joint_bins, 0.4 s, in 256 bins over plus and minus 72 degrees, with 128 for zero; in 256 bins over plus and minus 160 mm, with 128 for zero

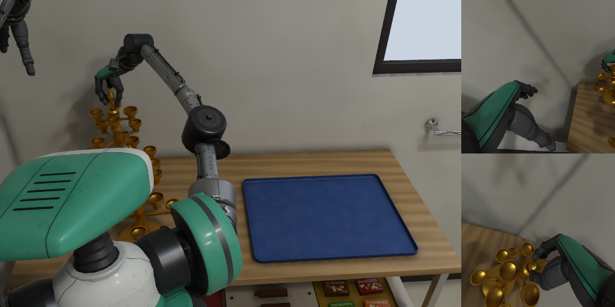R joints 119 32 -82 42 104 -78 -25, 699 -251 313, 2 1 -100, 80 60 2, 19, tips 16 29 124, 24 62 125, 7 64 125, -10 43 56, -22 42 51. L joints 156 -3 -81 41 83 -113 54, 479 -3 586, 11 3 -99, -95 -28 -12, 96, tips 15 12 123, 21 -106 124, 4 -106 125, -13 -107 122, -28 -104 102. Torso joints 187. Base. Camera -484 89 967, 68 -44 -58, -54 -84 1

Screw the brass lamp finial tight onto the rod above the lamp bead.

126 129 128 130 127 130 128 12 128 128 128 128 128 128 128 128 128 128 128 128 128 128 128 128 128 128 128 128 128 128 255 128 128 128 128 128 128 128 128 128 128 128 128 128 128 128 128 128 128 128
